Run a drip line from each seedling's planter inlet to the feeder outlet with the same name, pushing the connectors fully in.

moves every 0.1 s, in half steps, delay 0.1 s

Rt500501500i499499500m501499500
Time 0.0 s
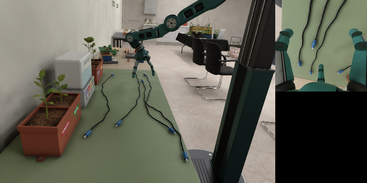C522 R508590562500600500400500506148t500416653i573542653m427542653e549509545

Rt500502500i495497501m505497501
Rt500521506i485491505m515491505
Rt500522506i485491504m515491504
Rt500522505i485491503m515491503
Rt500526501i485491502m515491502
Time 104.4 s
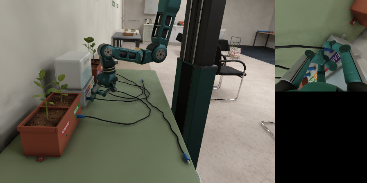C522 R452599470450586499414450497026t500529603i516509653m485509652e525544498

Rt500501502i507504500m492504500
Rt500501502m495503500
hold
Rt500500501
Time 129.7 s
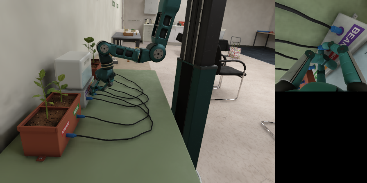C522 R448597484452588504413452506021t500530606i511506652m487507654e523544500

R472500499
R476500499t500499497i500500501m503498498
Rm505497497
Rm506496496
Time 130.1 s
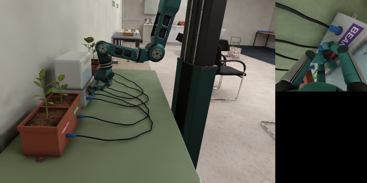C522 R447597484452588504413452506021t500529605i511506652m487508654e522543500

Rm508495495
Ri498499499m509495494
R494502500t500500501i497498499m511494495
R500502500
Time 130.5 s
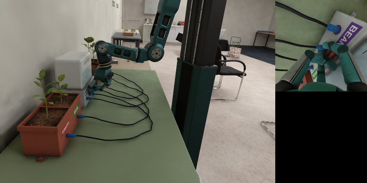C522 R445597484451587503413451506021t500529603i512507653m488507652e521543500

R504500500
R506500498
R506502498
Rt500500498i497498498m502499499
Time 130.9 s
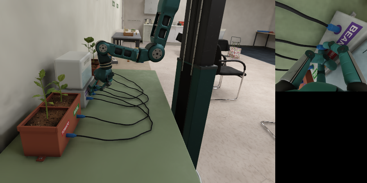C522 R446597484451587503413451506021t500528604i512507654m488507653e522544500

Ri495497497m503498498
Ri493496496m505497498
Ri505503499m495503499
Rt500500501i506504499m494504499
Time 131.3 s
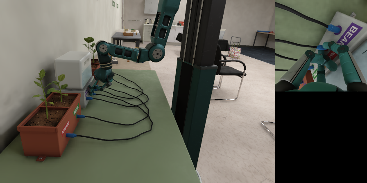C522 R446597484451587503413451506022t500529602i512507653m487508654e523544500

Rm494504499
Rt500500502i508505501m493504500
Rt500501502i507504501m494504500
Rt500501502
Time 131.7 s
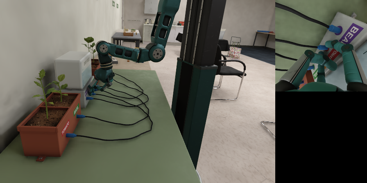C522 R447597484451587503413451506034t500529604i520512652m479512652e523544500

Rt500501502m498501500
Ri504502500
Ri505503500
Ri506503500
Ri506504501
hold
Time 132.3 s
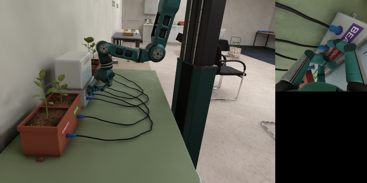C522 R447597484451587503413451506040t500530607i524514652m476514652e523544500

Ri504503502
R498498500i503502503
R504494500500500502500i501501502
R512490500500500506500i499500502
R528482501502500510500i497498500
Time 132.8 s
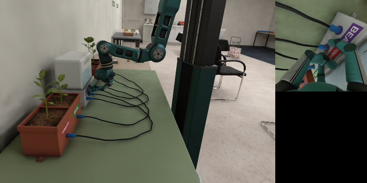C522 R447597484450587503413450506042t500530607i526515654m476514652e524544501

R542472501502500514500i497498498
R548464502501500516500
R550464502502500514500
R538474501500500510500
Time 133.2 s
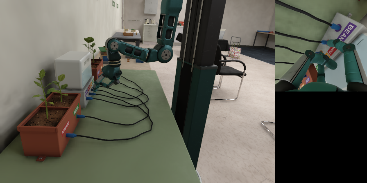C522 R455591484442582504419442505039t500530607i523513653m476514652e535545504

R524484501500500506500i501500500
R510492500
hold
hold
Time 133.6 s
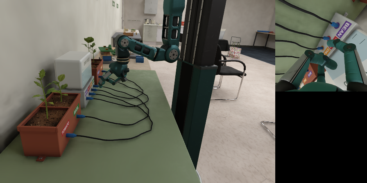C522 R461586484438578504422438505039t500530607i523513653m476514652e543545506

hold
hold
hold
hold
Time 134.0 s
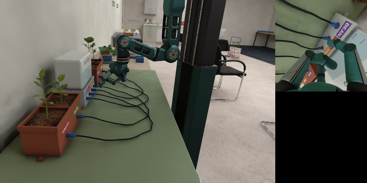C522 R461586484438578504422438505039t500530607i523514653m476514652e543545506

hold
hold
hold
hold
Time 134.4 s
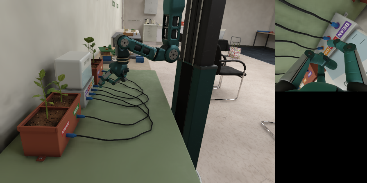C522 R461586484438578504422438505040t500530607i523514653m476514652e542545506

done
